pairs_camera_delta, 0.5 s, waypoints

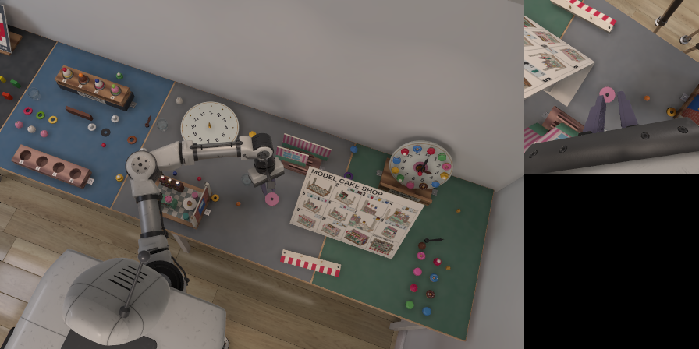R 23 51 1554, 10 61 78, -89 40 -20, 21. Base. Camera 1643, 3 -35 -94

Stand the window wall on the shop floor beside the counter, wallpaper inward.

position x=+62 y=-118 z=+60 rotation rx=+4.6 ry=-14.1 rz=-30.7 | base forward=+0 left=-1 turn_left=+0.0
